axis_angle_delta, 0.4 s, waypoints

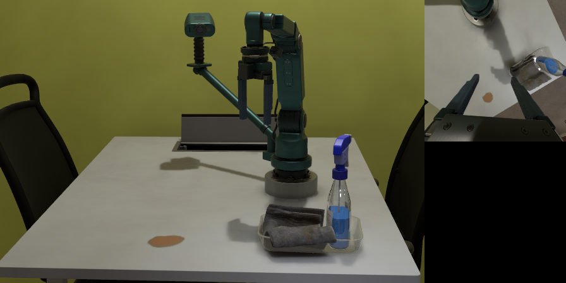R 222 85 260, 0 0 -100, -1 100 0, 74. Camera 1382 1296 614, -63 -74 -24, -76 65 -2

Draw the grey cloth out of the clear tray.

position: 2.6 7.7 -5.4; rotation: 0.10 0.06 -0.99 0.6; gripper: 6.4
